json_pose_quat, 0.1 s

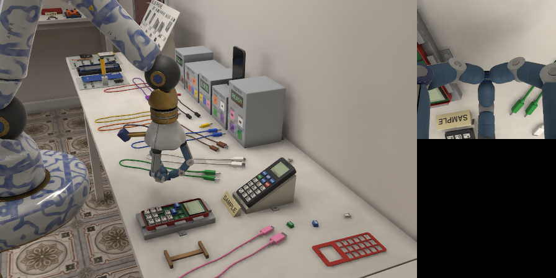R 395 -140 50, 0 0 -100, 70 72 0, 8, tips 0 -11 132, 11 6 133, -11 6 132. Base. Camera 188 -949 567, 32 83 -45, 93 -36 0
{"arm": {"position": [0.395, -0.140, 0.050], "rotation": [0.003, -0.375, -0.927, -0.001], "gripper": 0.008, "thumb": [0.000, -0.011, 0.132], "index": [0.011, 0.006, 0.133], "middle": [-0.011, 0.006, 0.132]}, "base": [0.000, 0.000, 0.000]}

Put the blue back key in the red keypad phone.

{"arm": {"position": [0.394, -0.202, 0.049], "rotation": [0.000, -0.309, -0.951, 0.004], "gripper": 0.000, "thumb": [0.000, -0.002, 0.126], "index": [-0.002, -0.001, 0.123], "middle": [0.003, -0.001, 0.122]}}
